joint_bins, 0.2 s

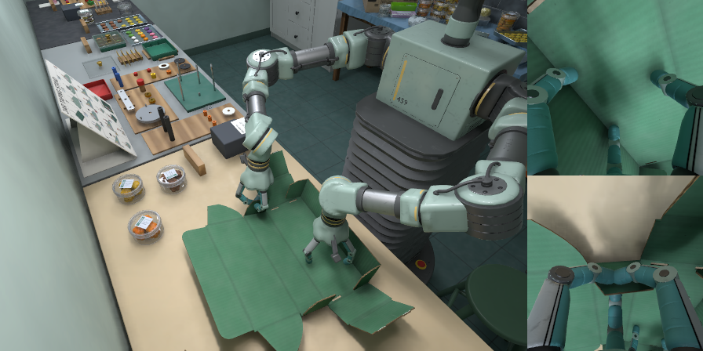R joints 85 29 -98 88 -125 86 72, 576 -139 49, 15 5 -99, -79 60 -9, 0, tips 0 -7 132, 5 2 132, -10 6 133. L joints 93 21 -116 95 -111 78 44, 493 92 17, -1 1 -100, 99 -12 -1, 104, tips 0 57 146, 52 -28 147, -55 -34 146. Torso joints 323. Base. Camera 898 381 805, -39 -58 -72, -81 58 -2

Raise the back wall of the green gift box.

129 133 125 151 110 129 150 18 128 128 128 128 128 128 128 128 128 128 128 128 128 128 128 128 184 128 128 128 129 128 128 130 130 128 128 128 128 128
